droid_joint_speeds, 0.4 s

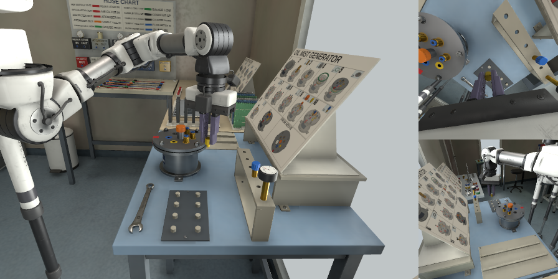R joints -53 109 74 117 66 95 66, 637 -66 1007, 0 0 -100, 73 -68 0, 14. Torso joints 575. Camera 485 -579 1237, 26 88 -40, 96 -26 5

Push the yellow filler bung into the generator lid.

[-0.67, -0.16, -0.26, 0.39, -0.06, 0.13, 0.24, 1.00, 0.000]
